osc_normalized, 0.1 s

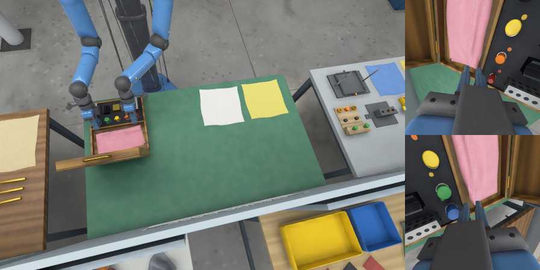R 521 -271 78, 46 1 -89, 89 1 46, 16. L 520 -70 78, 46 1 -89, -89 -1 -46, 16. Base. Camera 1042 128 1166, -32 13 -94, 20 98 7

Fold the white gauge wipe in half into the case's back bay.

[-0.026, -0.002, 0.058, -0.007, 0.034, 0.000, 0.66, -0.020, 0.001, 0.065, 0.007, 0.036, -0.002, 0.67, 0.000, 0.000, 0.000]
